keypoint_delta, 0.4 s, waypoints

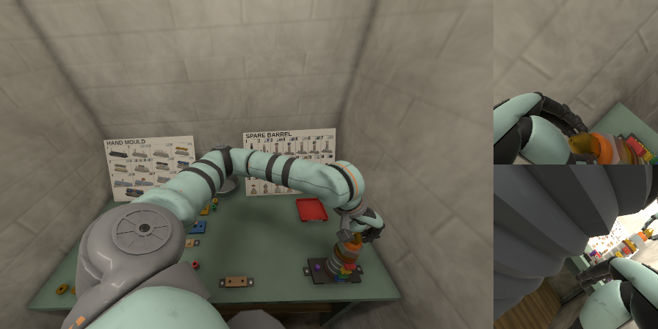R 213 625 -122, -2 93 36, -19 -36 91, 81, tips 13 -10 103, 18 89 104, 3 90 105. L 252 414 212, 0 100 -1, -100 0 0, 23, tips 12 -20 105, 20 -55 106, 5 -55 105. Base. Head 45 36. Camera 637, -3 63 78, 100 5 0

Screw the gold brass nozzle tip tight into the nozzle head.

R500500500501500500501500500t500500500 L500501500494501500503501500t500503500i500497500m500498500 B500500500 E500500
